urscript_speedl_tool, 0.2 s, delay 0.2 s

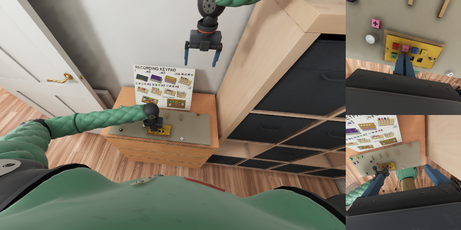R 119 343 495, 0 100 0, 100 0 -10, 110. L -113 754 379, 0 100 0, 99 0 -12, 4. Camera 804, 0 84 54, 100 0 0

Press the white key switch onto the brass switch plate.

speedl(in_tool([0.000, 0.000, 0.000, 0.00, 0.00, 0.00]), a=5) # right
rq_move(0) # right
speedl(in_tool([0.001, -0.004, 0.004, 0.00, 0.00, 0.00]), a=5) # left
rq_move(255) # left
